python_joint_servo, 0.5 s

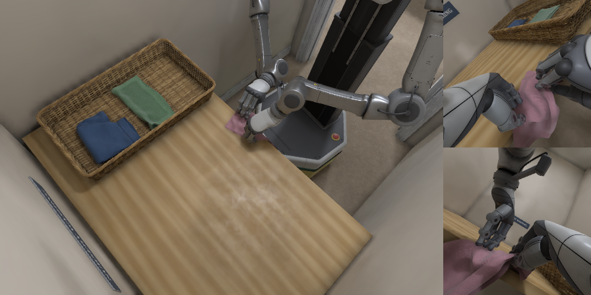R joints 19 17 -76 65 -88 -57 135, 539 32 29, 75 25 -61, 61 12 79, 0, tips 17 41 136, 26 54 136, 8 54 137, -11 52 132. L joints 20 29 -56 98 10 -63 51, 548 113 19, -10 0 -99, -96 24 10, 22, tips 16 -32 134, 25 -70 135, 7 -70 135, -12 -70 131. Torso joints 892. Base. Camera 1070 496 1089, -31 -34 -89, -80 60 6
right.servo_j([0.338, 0.297, -1.323, 1.139, -1.530, -0.998, 2.358])
right.gripper.move(0.000)
right.move_thumb(0.017, 0.041, 0.136)
right.move_index(0.026, 0.054, 0.136)
right.move_middle(0.008, 0.054, 0.137)
right.move_ring(-0.011, 0.052, 0.132)
left.servo_j([0.355, 0.505, -0.977, 1.716, 0.172, -1.094, 0.887])
left.gripper.move(0.022)
left.move_thumb(0.016, -0.032, 0.134)
left.move_index(0.025, -0.070, 0.135)
left.move_middle(0.007, -0.070, 0.135)
left.move_ring(-0.012, -0.070, 0.131)
torso.move(0.892)
base.move(0.000, 0.000, 0.000)

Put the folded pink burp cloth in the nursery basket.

right.servo_j([0.342, 0.295, -1.322, 1.133, -1.529, -0.995, 2.360])
right.move_thumb(0.020, 0.063, 0.128)
right.move_index(0.022, 0.042, 0.131)
right.move_middle(0.006, 0.046, 0.133)
left.servo_j([0.360, 0.502, -0.976, 1.706, 0.177, -1.091, 0.884])
left.gripper.move(0.023)
left.move_thumb(0.015, -0.032, 0.134)
left.move_index(0.025, -0.071, 0.135)
left.move_ring(-0.012, -0.071, 0.131)
